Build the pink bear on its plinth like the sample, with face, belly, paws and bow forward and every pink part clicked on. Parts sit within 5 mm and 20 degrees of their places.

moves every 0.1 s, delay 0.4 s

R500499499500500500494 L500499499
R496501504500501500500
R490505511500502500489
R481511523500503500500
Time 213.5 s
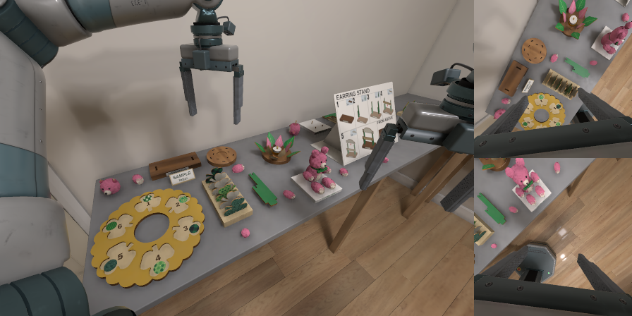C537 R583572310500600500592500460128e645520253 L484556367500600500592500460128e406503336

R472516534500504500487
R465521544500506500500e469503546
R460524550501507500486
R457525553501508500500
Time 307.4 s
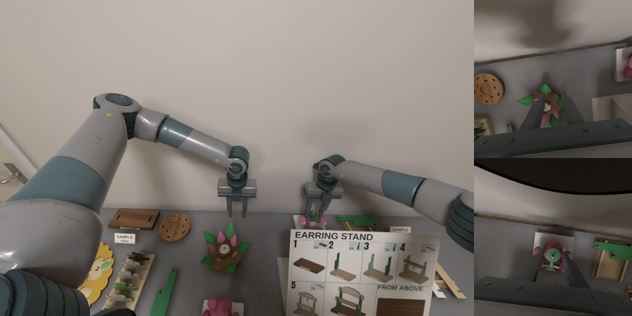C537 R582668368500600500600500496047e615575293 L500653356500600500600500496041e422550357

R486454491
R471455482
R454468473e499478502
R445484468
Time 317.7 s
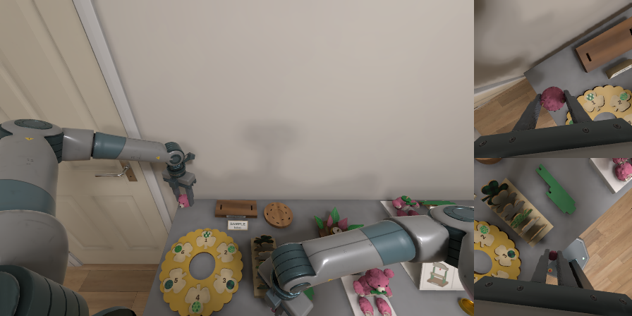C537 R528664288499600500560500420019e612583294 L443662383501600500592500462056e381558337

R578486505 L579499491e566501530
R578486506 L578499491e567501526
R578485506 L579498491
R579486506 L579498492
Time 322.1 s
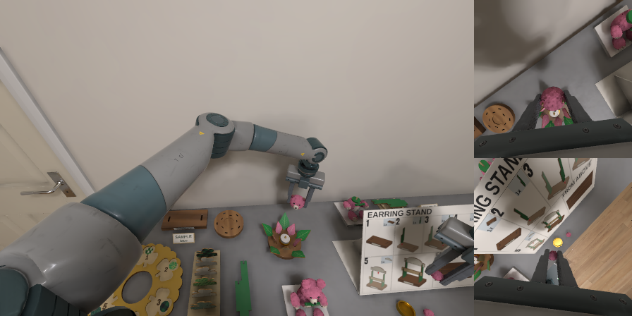C537 R633639298500600500560500420019e662555219 L563655372500600500592501462056e483562354

B528465491
B523472492
B517479494
B511486496
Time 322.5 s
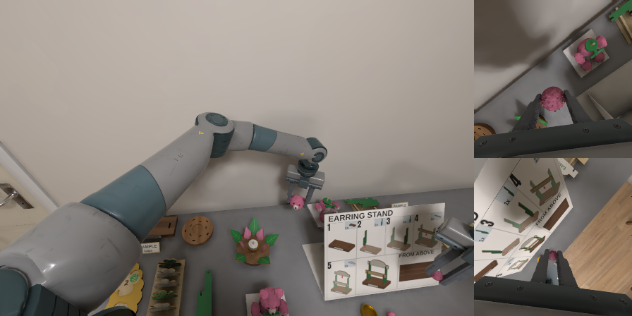C537 R633640298500600500560501420019e661555219 L562655372499600500592501462056e481562354

B505493499
hold
hold
hold
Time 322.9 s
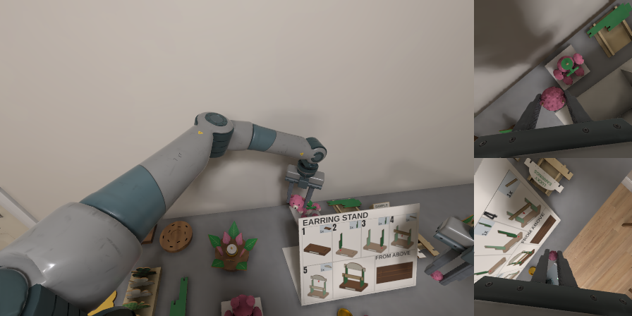C537 R632640298500600500560500420019e660555219 L561655372499600500592501462056e481562354

hold
hold
hold
hold
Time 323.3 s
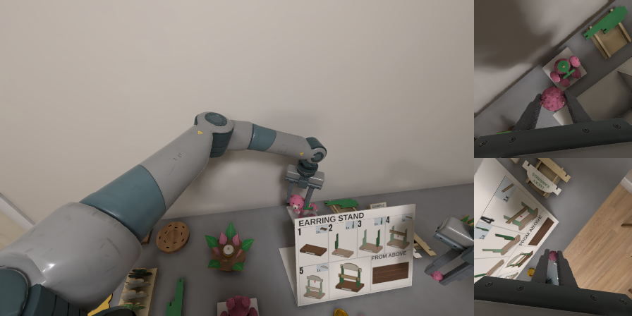C537 R633639298500600500560500420019e662555220 L562655372500600500592500462056e482562354

hold
L500490501500498500500
L505482504500494500500
L518477512500483500500
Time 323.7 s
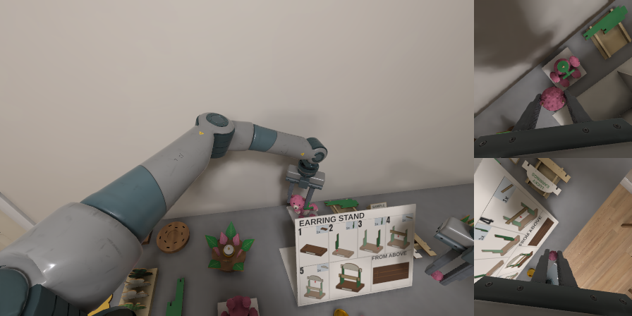C537 R633640298500600500560500420019e662555219 L562655372499600500592501462056e482562354

L529478520500473499500
L535484525500467499500
L535490526501467499500
L527503520501473499500
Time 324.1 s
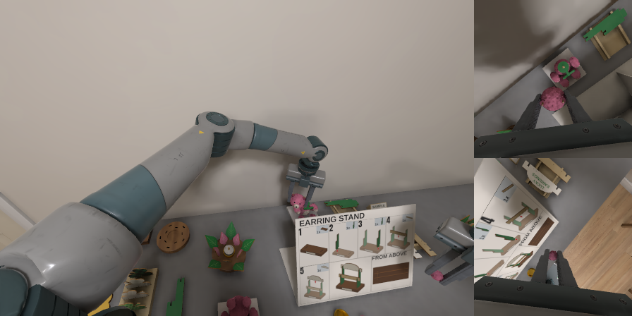C537 R633639298500600500560500420019e662555219 L563653373500600500593500464056e483561354

L517516513501482500500
L507523506501490500500
L502521503
L499514501
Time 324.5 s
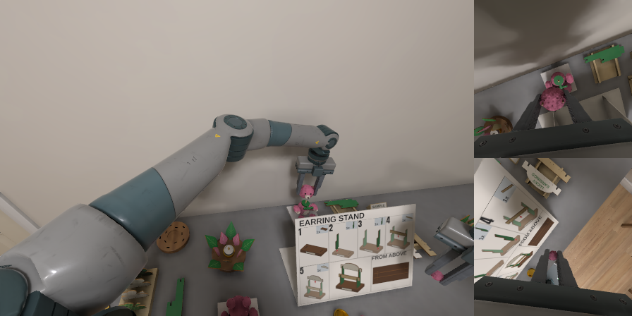C537 R633639298500600500560500420019e662555220 L574647381500600499600500497056e497561347

L498507499
hold
hold
hold
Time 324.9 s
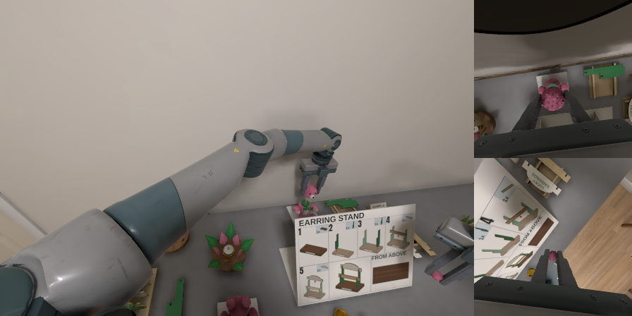C537 R633639298500600500560500420019e662555220 L579653384500600500599500513056e507568341

hold
hold
hold
L497499497
hold
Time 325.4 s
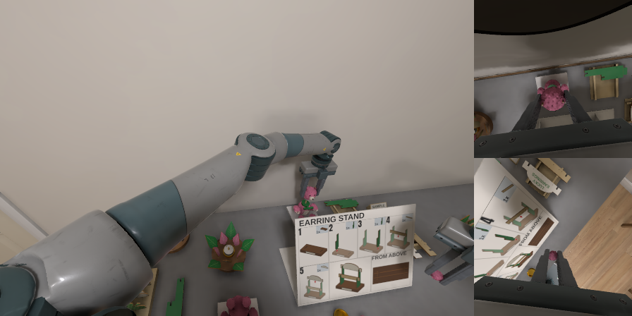C537 R633639298500600500560500420019e662555220 L579655385500600500599500514056e508569340

hold
hold
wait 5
L497499498
L497505499
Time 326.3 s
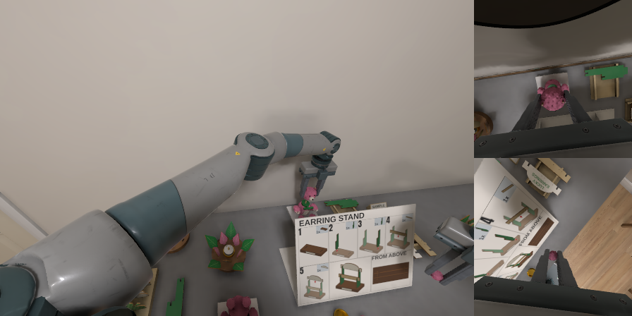C537 R633639298500600500560500420019e662555220 L579655384500600500599500514056e507569340

L496512500
L497515499
L498513499
L498509499
L498508498
L497508498
L497508498
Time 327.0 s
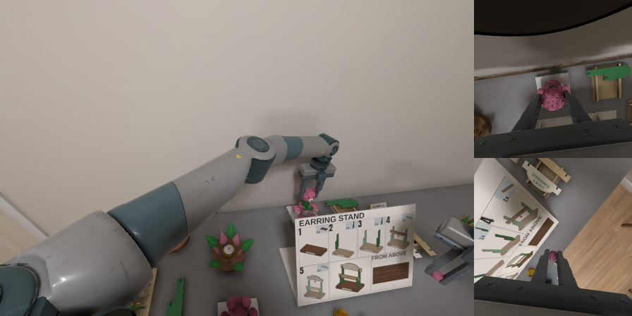C537 R633639298500600500560500420019e662555220 L578659384500600500599500514056e508572339

L497508498
L497508498
hold
hold
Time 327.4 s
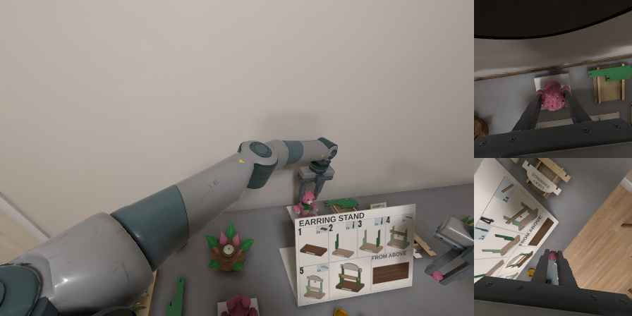C537 R633639298500600500560500420019e662555220 L579662385500600500599500514056e509574338

L498500498
L498500498500500499500
hold
hold
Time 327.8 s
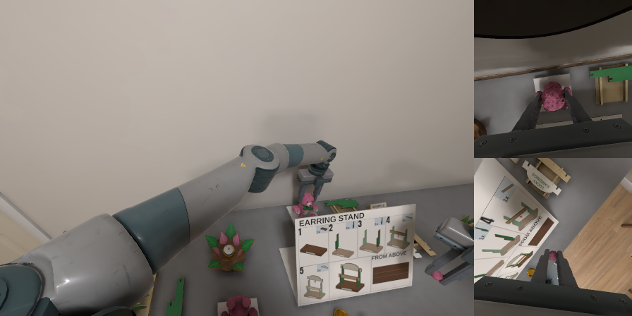C537 R633639298500600500560500420019e662555220 L579665385500600500599500514056e510576337

hold
L498505498
L498509498
L498514498
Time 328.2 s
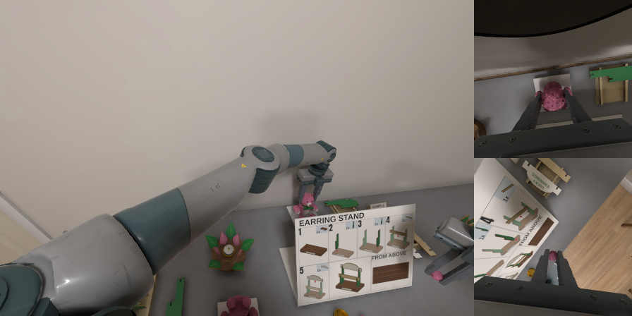C537 R633639298500600500560500420019e662555220 L579665385500600500599500513056e511577337

L497518498
L497519498
hold
L498512498
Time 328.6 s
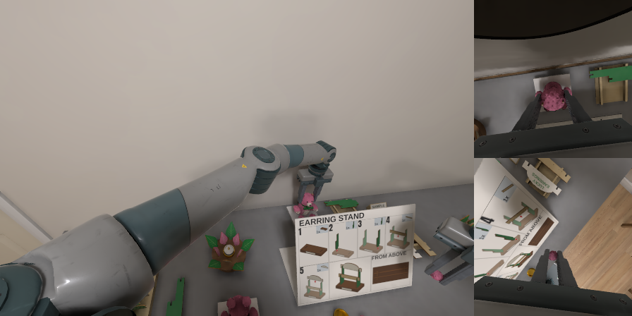C537 R633639299500600500560500420019e662555220 L579665385500600500599500514056e512577336

L498506498
L498501498
L498497498
L498496498
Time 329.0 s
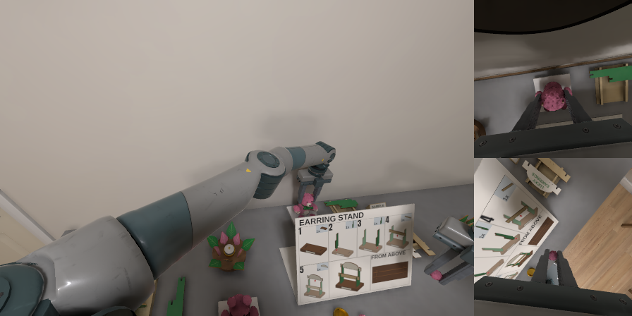C537 R634639299500600501560500420019e662555222 L579666386500600500599500514056e515579335

hold
hold
hold
hold
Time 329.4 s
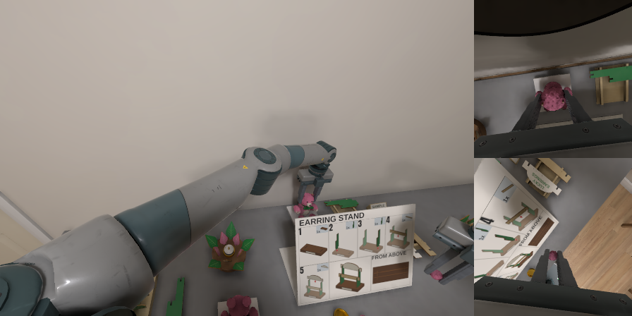C537 R633639299500600500560500420019e662555220 L579665385499600500599501514056e512577336

L498496498500500499513
hold
hold
hold
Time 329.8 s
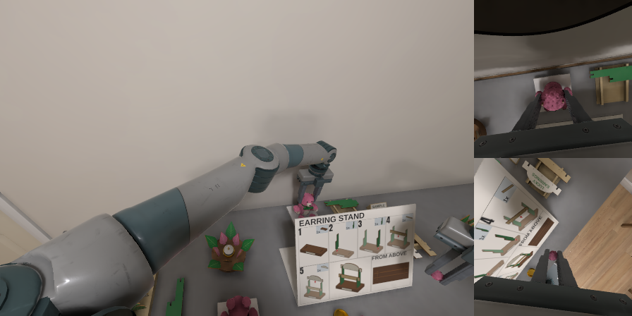C537 R633639298500600500560500420019e662555219 L578665384499600500599501514056e510576337

R498499501500501500500 L497498498
R495494507500507500500 L497489498
R490488514500516500500 L497477498
R483479526500528500500 L496460498
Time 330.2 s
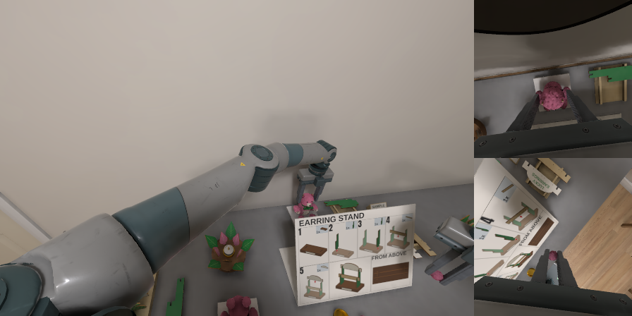C537 R633639298500600500560500420019e662555220 L579665385500600500599500514069e510576337

R478473534500538500500 L493450497
R476471538500541500500 L481454494
R476471537500541500500e488484541 L469466489
R477472537500540500500 L458478485
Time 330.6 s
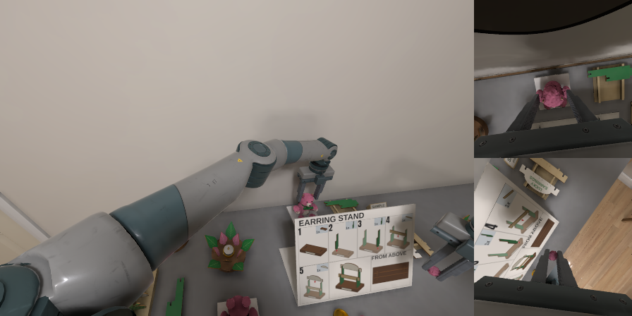C537 R631637301500600500550500414019e661554222 L578661385500600500599500514069e508574339

R476469540500544499500e491489528 L448490480e440478528
R473467543501548500500e480484547 L439500477
R471469547501552500500e475481552 L432507475
R469472549500554500500e471479554 L429510474
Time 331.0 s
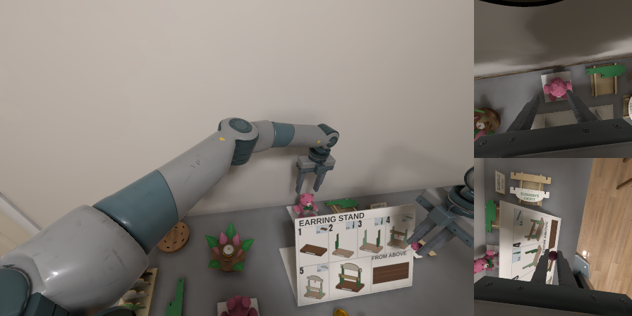C537 R624628314499600500506500400019e658550235 L573647383500600501599500514069e498562347

R469479550500555499500e468484554 L427510474
R469484550500555499500e466488552 L427511473
R470493550501555500500 L427511473
R470500550501555500500 L428510473
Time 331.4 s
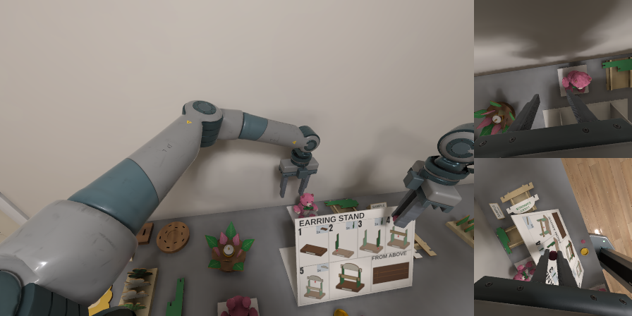C537 R616618329500600500451500413019e653544249 L553646376500600501599499513069e475555356

R470509550501555500500 L430510474
R470515550501556499500 L433509475
R471521550501556499500 L441509478
R471524550501555499500 L451507482
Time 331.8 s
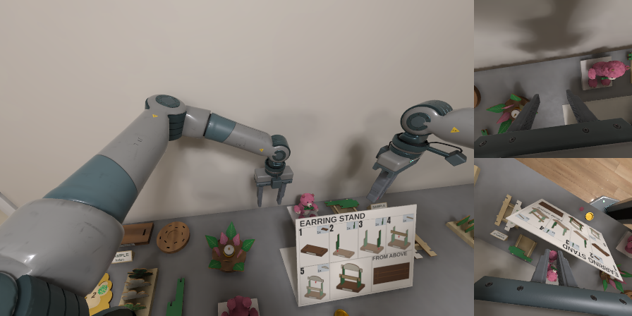C537 R606613346500600500408500460019e642539266 L529650367501600501599499514069e452552360

R471526549501555499500 L463505486
R472526548501554499500 L474504489
R475527543501549499500 L486502493
R479527537502542499500
